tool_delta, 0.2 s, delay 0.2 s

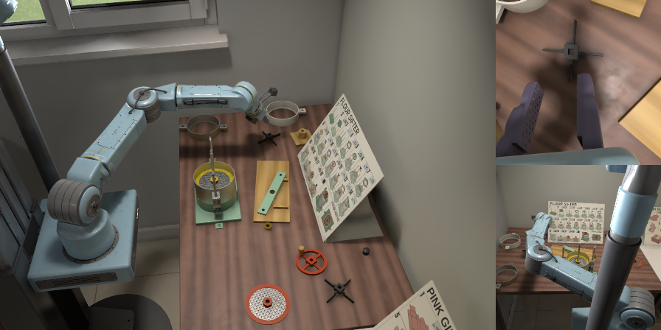R 26 1024 1395, 39 82 41, 73 0 -69, 35. Camera 1153, -2 67 75, 100 4 0

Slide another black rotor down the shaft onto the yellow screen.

R496495562482500525500
